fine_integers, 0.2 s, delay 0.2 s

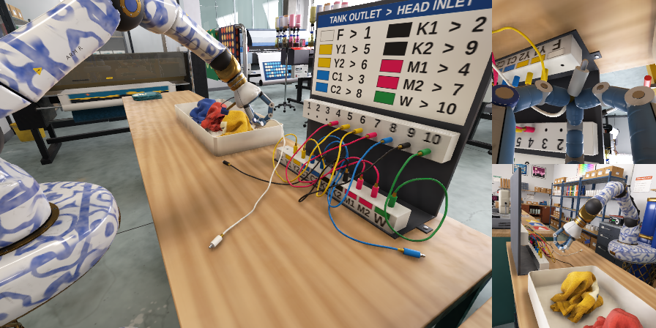R 713 183 959, 49 -29 -82, 77 59 25, 2, tips 0 -13 132, 8 5 131, -3 3 132. Base. Camera 285 -487 1190, 41 80 -44, 88 -47 -3
71266,18291,95861,12007,22300,-291,227,0,-1329,13208,811,516,13101,-329,307,13164,0,0,0

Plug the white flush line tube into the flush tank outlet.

77835,15071,93490,6013,21609,-2684,0,0,-816,12881,313,193,12718,282,-144,12650,23,-1,-2
